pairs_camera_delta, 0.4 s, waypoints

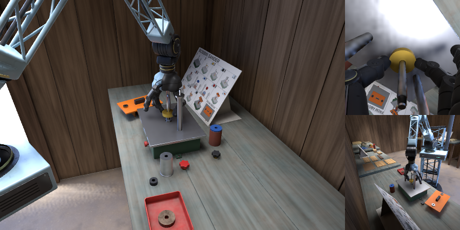R -18 -21 1042, 1 86 51, -86 -26 45, 43, tips 0 -34 175, 30 95 176, 0 32 177, -30 95 177. Camera 663, -1 -86 -52

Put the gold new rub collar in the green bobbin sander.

position x=+0 y=+21 z=+13 rotation rx=+0.2 ry=+0.1 rz=-0.2 grip=-14 thumb thumb_x=+0 thumb_y=+5 thumb_z=-1 index index_x=+0 index_y=+0 index_z=+0 middle middle_x=+0 middle_y=-7 middle_z=-1 ring ring_x=+0 ring_y=+0 ring_z=+0
